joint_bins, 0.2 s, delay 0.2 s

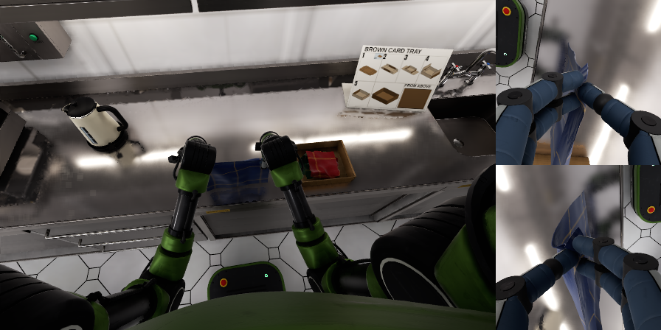R joints -17 -6 126 -15 -75 -158, 484 -129 232, 14 5 -99, -98 12 -13, 0, tips 0 -9 145, 12 4 146, -12 4 146. L joints -26 0 123 -27 -82 -153, 488 96 246, 12 8 -99, 98 14 13, 0, tips 0 8 145, 12 -4 146, -12 -4 147. Torso joints 840. Base. Camera 97 -10 928, 48 -7 -88, -15 -99 0

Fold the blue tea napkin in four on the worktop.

129 132 120 129 129 128 0 128 128 128 128 128 128 128 128 128 130 131 122 130 130 129 0 128 128 128 128 128 128 128 128 128 128 128 128 128
